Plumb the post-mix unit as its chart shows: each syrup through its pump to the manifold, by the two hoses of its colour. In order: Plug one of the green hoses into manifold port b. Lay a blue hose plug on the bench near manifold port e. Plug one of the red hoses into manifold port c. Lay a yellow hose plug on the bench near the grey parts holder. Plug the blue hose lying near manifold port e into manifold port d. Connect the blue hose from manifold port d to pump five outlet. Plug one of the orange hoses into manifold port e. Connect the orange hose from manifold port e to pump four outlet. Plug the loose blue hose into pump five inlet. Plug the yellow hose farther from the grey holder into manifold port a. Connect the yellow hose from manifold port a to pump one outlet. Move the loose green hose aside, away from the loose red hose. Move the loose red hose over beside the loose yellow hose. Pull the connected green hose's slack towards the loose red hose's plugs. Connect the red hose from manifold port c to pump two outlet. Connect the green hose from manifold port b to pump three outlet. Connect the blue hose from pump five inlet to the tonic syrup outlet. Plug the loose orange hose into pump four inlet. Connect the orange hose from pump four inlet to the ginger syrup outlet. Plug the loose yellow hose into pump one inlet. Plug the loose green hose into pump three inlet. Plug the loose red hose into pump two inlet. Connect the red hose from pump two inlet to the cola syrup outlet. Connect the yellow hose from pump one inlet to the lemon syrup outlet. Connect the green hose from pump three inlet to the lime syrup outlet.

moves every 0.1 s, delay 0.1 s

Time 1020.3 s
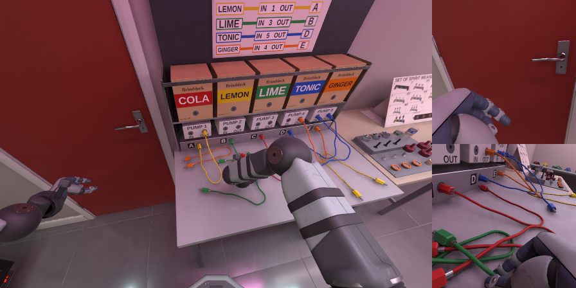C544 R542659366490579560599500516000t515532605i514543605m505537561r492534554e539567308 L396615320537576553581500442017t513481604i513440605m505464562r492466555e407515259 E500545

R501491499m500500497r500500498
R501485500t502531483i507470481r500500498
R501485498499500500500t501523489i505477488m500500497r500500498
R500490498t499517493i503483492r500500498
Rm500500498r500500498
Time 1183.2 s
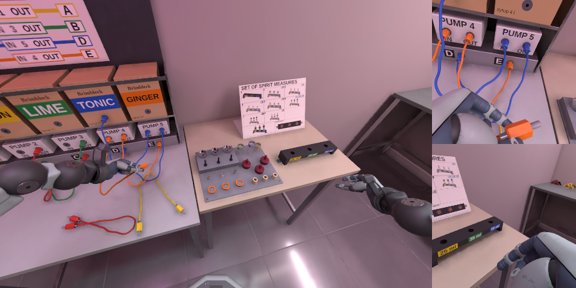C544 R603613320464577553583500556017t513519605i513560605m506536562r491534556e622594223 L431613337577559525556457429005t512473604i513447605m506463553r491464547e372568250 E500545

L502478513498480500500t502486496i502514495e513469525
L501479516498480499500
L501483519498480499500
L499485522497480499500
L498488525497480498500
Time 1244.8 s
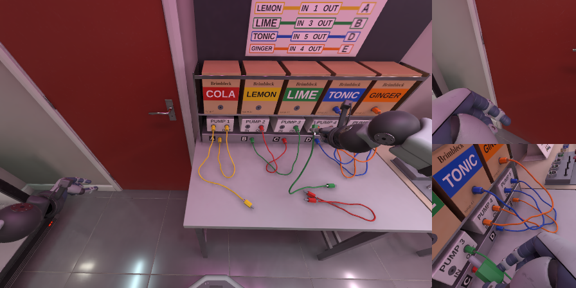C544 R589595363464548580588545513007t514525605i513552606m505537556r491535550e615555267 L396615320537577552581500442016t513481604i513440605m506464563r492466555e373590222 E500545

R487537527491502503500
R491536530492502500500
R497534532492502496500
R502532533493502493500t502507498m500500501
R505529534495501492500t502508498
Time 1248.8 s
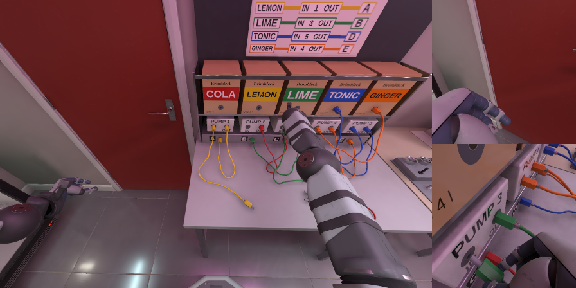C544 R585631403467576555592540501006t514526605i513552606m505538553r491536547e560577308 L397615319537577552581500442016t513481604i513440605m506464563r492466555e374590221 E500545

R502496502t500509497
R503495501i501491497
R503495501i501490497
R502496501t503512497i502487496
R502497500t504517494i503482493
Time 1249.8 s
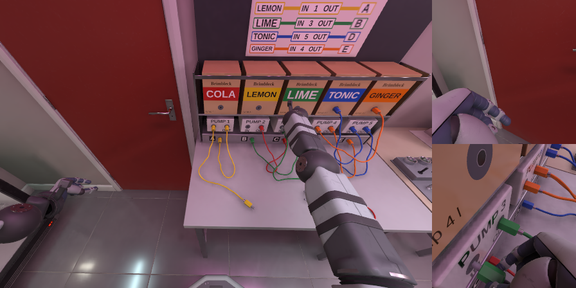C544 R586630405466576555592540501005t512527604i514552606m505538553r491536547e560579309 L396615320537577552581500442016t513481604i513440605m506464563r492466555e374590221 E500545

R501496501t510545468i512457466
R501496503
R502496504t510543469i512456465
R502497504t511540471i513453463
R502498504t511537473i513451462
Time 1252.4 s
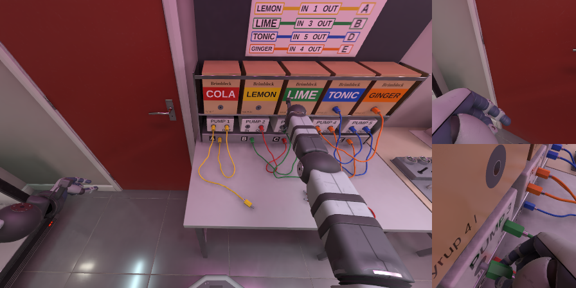C544 R584628407467577554592540500000t506538600i512561606m505538553r491536547e562579309 L396614320537577552581500442016t513481604i513440605m506464563r492466555e373590222 E500545

R495494506e503505498
R495494506t514530478i514445463e503504498
Rt513530477i514445464e502502499
hold
hold
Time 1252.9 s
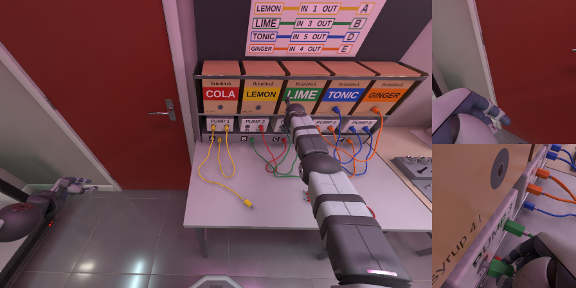C544 R583628408467577554592540499000t506541599i511564606m505538553r491536547e563581309 L396614320537577552581500442016t513481604i513440605m506464563r492466555e373590223 E500545

hold
R496496505
R495496505e497493501
R493495505e495490502
R492495506e498493500
R492495506t512527479i514442463e500499499
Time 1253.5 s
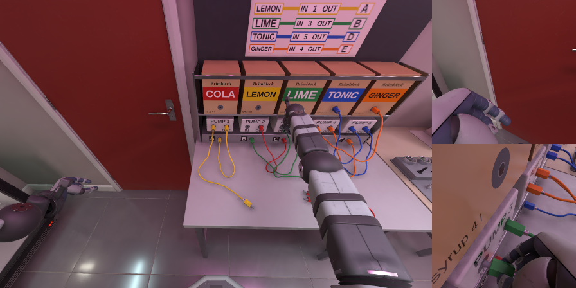C544 R583628408467577554592540499000t506542598i511565606m505538553r491536547e562579309 L396614320537577552581500442016t513481604i513440605m506464563r492466555e373590223 E500545

R492495506t511525481e501503499
Re500503499
Rt509524482i515440462
hold
hold
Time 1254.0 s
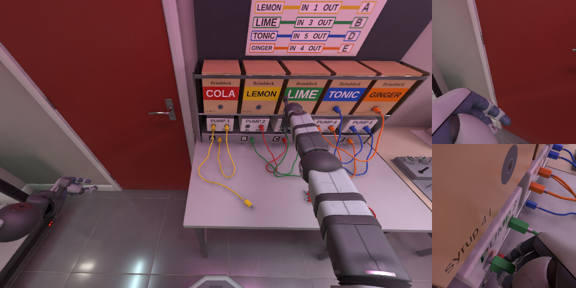C544 R581627408467577554592540499000t509544598i511567606m505538553r491536547e562579309 L396614320537577552581500442016t513481604i513440605m506464563r492466555e373590222 E500545

Rt507523483i514440462
hold
R501497502
R506499499t506520486i512444470
R510500495t503509495i505469493
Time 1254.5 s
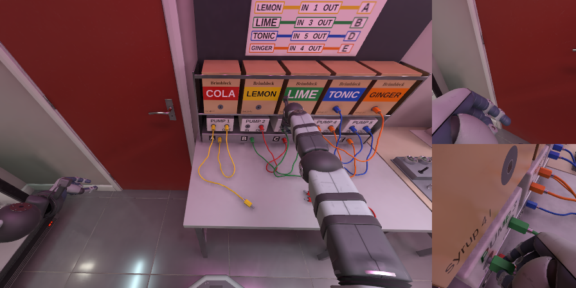C544 R581627408467577554592540500000t509544598i511567606m505538553r491536547e562579309 L396614320537577552581500442016t513481604i513440605m506464563r492466555e373590222 E500545

R513502492t501501499i500501500
R511501493i499505500
Rt501506497
R506501493505503500500t500507497
R505503490510507500500t500508496i500501500
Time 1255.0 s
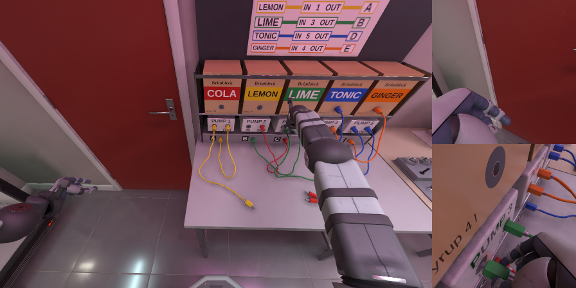C544 R585627406466576555592540502005t509535601i511567606m505538553r491536547e562568308 L397614319537577552581500442016t513481604i513440605m506464563r492466555e374590221 E500545

R503503487515510499500t500511495i500499500e486471497
R502504486518511499500t500513494i500498500e487477496
R502504486516510499500t500514494i500497500
R501502491512507500500t501511494i500497500
R502502494506504500500t501510494i500497500
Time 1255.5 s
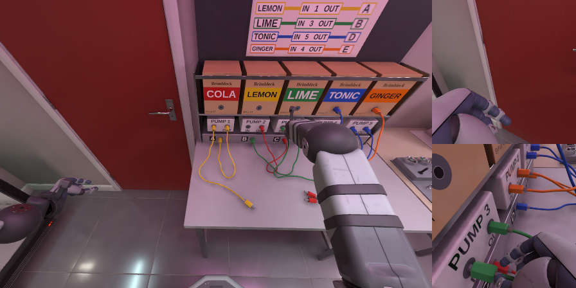C544 R585628402477558578592540498000t509540599i511566606m505538553r491536547e555556307 L397615320537577552581500442016t513481604i513440605m506464563r492466555e374590221 E500545

Ri500497500
Ri500497500
R503501497i500497500
Ri500497500
hold
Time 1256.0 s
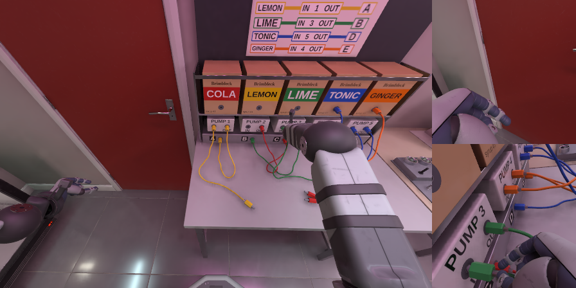C544 R585628402479554582592540497000t510543597i512561606m505538553r491536547e554555306 L397615319537577552581500442016t513481604i513440605m506464563r492466555e374590221 E500545

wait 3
R505503498t501506496
R506504498500501499500t503491505i501495499m500499509r500497508
R506504498t503486507i501492499
Rt503487506
Ri501495500m500500503
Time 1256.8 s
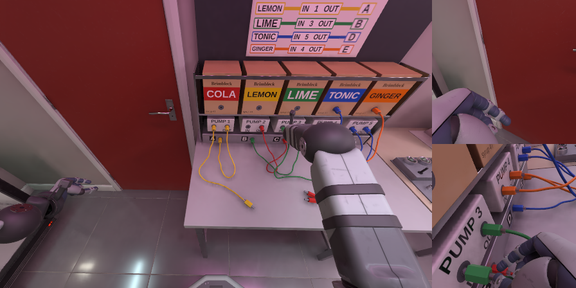C544 R586629401480554582592539496000t511537601i513556605m505536560r492534553e554556307 L397615320537577552581500442016t513481604i513440605m506464563r492466555e374590222 E500545

Rt501494502i500496500
R498501502i500496500
Ri500495500
Ri500496500
Ri501495500
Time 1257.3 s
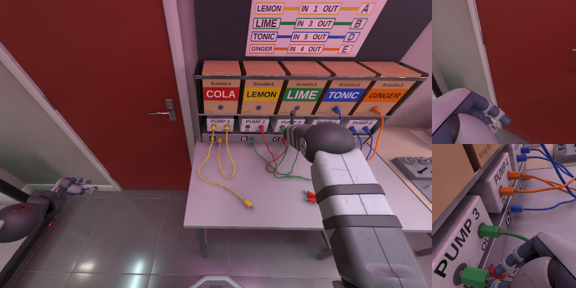C544 R586629401480554582592539496000t512530604i513549605m505536562r491533555e554556307 L397615320537577552581500442016t513481604i513440605m506464563r492466555e374590222 E500545

Rt501509498i501491497
Rt504528487i506473485m500500498r500501498
Rt507542473i510462469m500500497r500500497
R501499499t508544467i511459463
R500498501t508543468i511460464m500500497r500500498
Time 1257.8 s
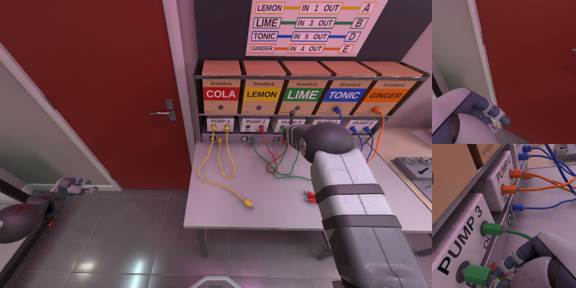C544 R586630401480554582592539496000t513531604i514545605m505536561r491534553e554556306 L397615319537577552581500442016t513481604i513440605m506464563r492466555e374590221 E500545

R499498503m500500497r500500498
R498497506i511458463r500500498
R497497508m500500497r500500498
R497497511
R496497513m500500497r500501498
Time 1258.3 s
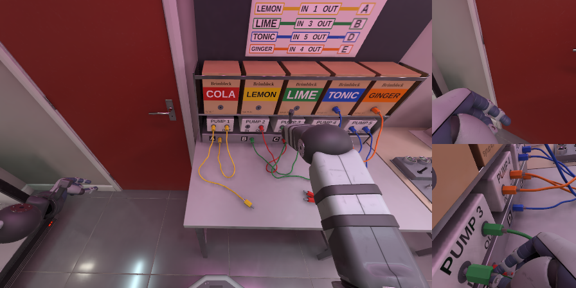C544 R586629403481555581592539495000t512535602i513548605m506537557r491534550e554557308 L397614320537577552581500442016t513481604i513440605m506464563r492466555e374590222 E500545

R496497514
R496496516t509537471m500501498r500501498
R496496517
R496495518
hold
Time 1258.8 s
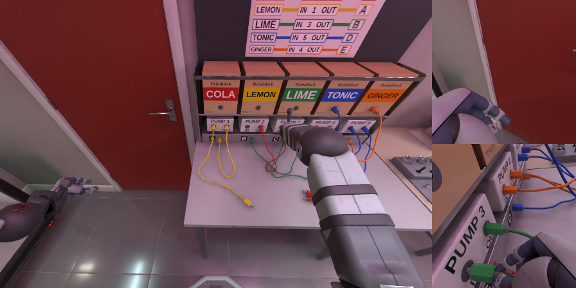C544 R585629405482556581592539494000t510539601i513552606m506537553r491535548e553560310 L397614321537576553581500442016t513481604i513440605m506464563r492466555e374590224 E500545

hold
R497496518
R496496518
hold
R494495519
hold
R493495518
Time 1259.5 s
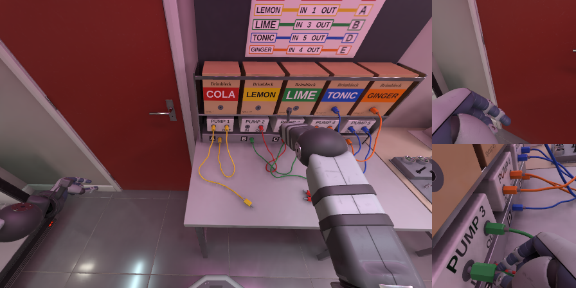C544 R585629405482557580592539493000t509540601i512554606m506538553r491535548e553560310 L396614321537576553581500442016t513481604i513440605m506464563r492466555e374590224 E500545

R493495518t510533474i513450462r500501499
hold
hold
R492495518
hold
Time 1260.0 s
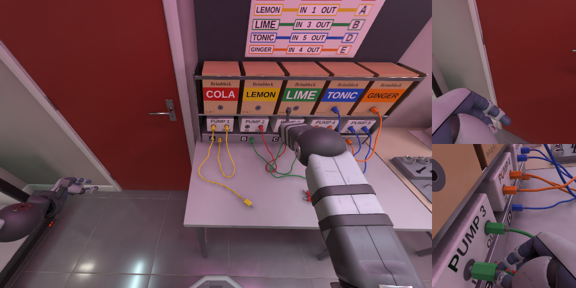C544 R584629405483557581592539493000t510541600i512555606m506538553r491536547e552560310 L396614321537576553581500442016t513481604i513440605m506464563r492466555e373590224 E500545

R491495518
R491495518
R490495518
R491495518
hold
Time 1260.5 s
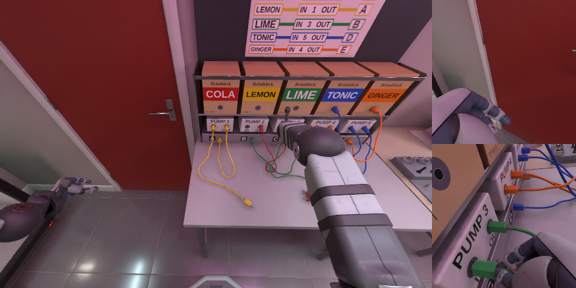C544 R583628406483557581592539493000t511543600i512557606m506538553r491536547e552560310 L396614321537576553581500442016t513481604i513440605m506464563r492466555e373590224 E500545

hold
hold
R499498508t508529476i513449464
R504500502t505520486i509456476m500500502r500499502
R507502499t502496500i504480493m500497504r500498505
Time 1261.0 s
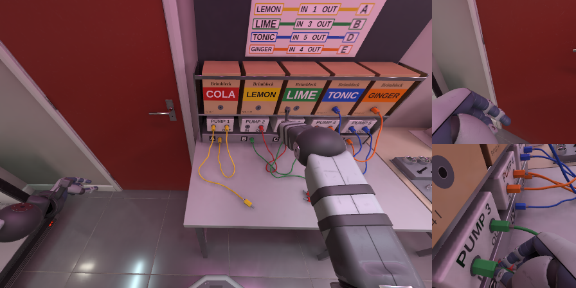C544 R583628405482556581592539494000t512543600i512556606m506538553r491536547e552560309 L396614320537577552581500442016t513481604i513440605m506464563r492466555e373590223 E500545

R508503497t500478504i501501499m500499508r500499505
R506501497t500479503i500507499r500499505
R504499496t499480502i499511500r500499506
R501495490499499500500t500491501i499507501r500499506
R500490483496498500500t500499500i500502500m500500501
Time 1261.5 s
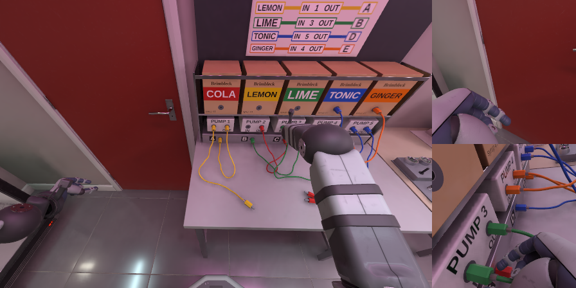C544 R585629402480554582592539496018t513518604i513560605m506536561r491534555e554557307 L397615319537577552581500442016t513481604i513440605m506464563r492466555e374590221 E500545

R500484476495497501500i500499500
R500482470494497501500t500502500r500500499
R499481462495499500500r500500498e493464483
R497482455496500500500e489463480
R496482451e490463477
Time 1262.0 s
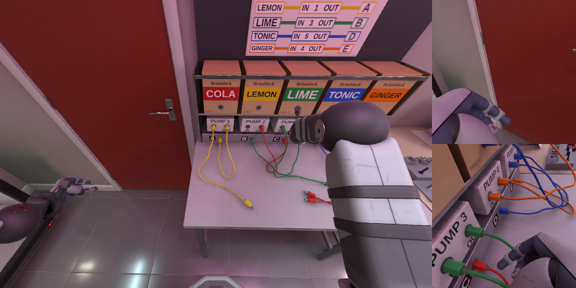C544 R585622389477561576592539496017t513519604i513560605m506536562r491534557e552540300 L396615319537577552581500442016t513481604i513440605m506464563r492466555e374590221 E500545

R496483449498501500500r500500499e491465474
R496484448e491468473
R497485450499501500500e491472472
R498488460499501500500
R499492472
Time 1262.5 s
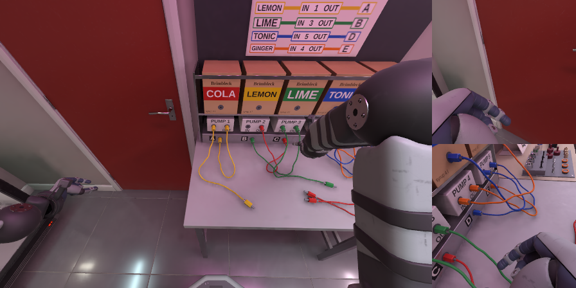C544 R582612360479563575592539493017t513519604i513560605m506536562r491534555e547521286 L397614320537577552581500442016t513481604i513440605m506464563r492466555e374590222 E500545

R499496486499500500500
hold
hold
hold
hold
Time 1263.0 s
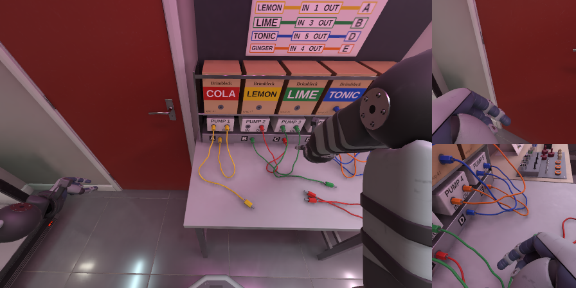C544 R581611355479564574592538493017t513519604i513560605m506536562r491534555e546518281 L397614320537577552581500442016t513481604i513440605m506464563r492466555e374590222 E500545

R501500498
R500503498498498500500
R499508499496496500500e510502504
R498513499494494501500e517502505
R497517498492492501500e520504506
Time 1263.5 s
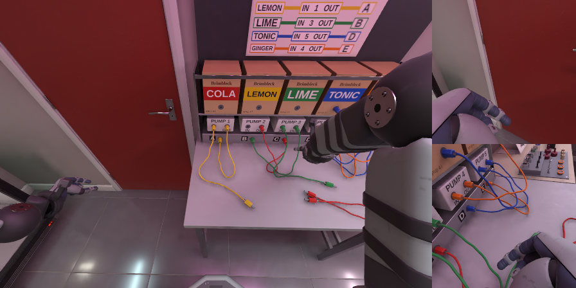C544 R581613355476567571592538495017t513519604i513560605m506536562r491534555e548518282 L397614320537577552581500442016t513481604i513440605m506464563r492466555e374590222 E500545

R495519497490490501500e523506506
R493521497489487501500e528507506
R492523496489485502500e533510507
R492524495489483503500e536512506
R492523494489482504500e539515504
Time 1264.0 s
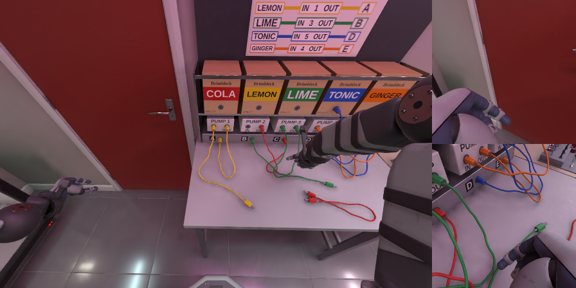C544 R576625353461578549591541508017t513519604i513560605m506536562r491534555e562521285 L397615320537577552581500442016t513481604i513440605m506464563r492466555e374590221 E500545

R493522494490480504500e542519502
R494520493491478505500e544522500
R495518493493477507500e545524497
R498515493495477508500e545527494
R503513492497477508500e544530490
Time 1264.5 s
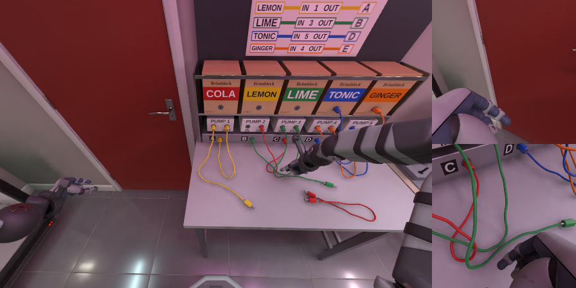C544 R572635350442579520580551532017t513519604i513560605m506536562r491534555e584532285 L396614320537577552581500442016t513481604i513440605m506464563r492466555e374590221 E500545

R507511491500477508500e543532486
R511509490503478508500e541534482
R516507490505480508500e537534479
R520506488507481508500e534534476
R524505486509482508500e530534474
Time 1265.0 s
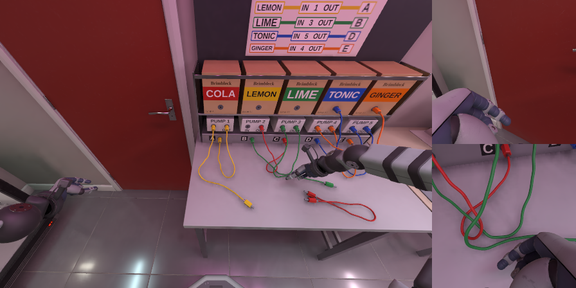C544 R577641344428569492550560563017t513519604i513560605m506536562r491534555e607549276 L396614320537577552581500442016t513481604i513440605m506464563r492466555e373590221 E500545

R528505485510484507500e526532471
R530505483511486505500e522531470
R531504482512488504500e518528470
R532504480513490503500e514525470
R531505479513492502500e511523470
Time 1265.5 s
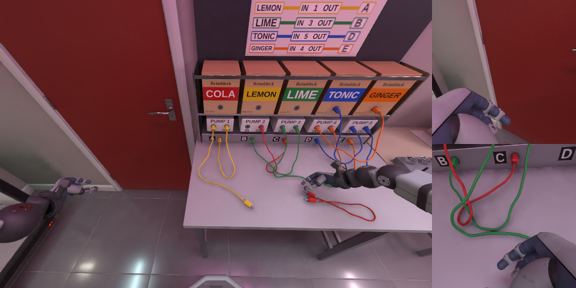C544 R593644335424564486525548584017t513519604i513560605m506536562r491534555e620566260 L396614320537577552581500442016t513481604i513440605m506464563r492466555e373590222 E500545

R529505479512494501500e508520472
R526504480510495500500e506516476
R523503481509496499500
R520503483508497499500
R515502486506498499500
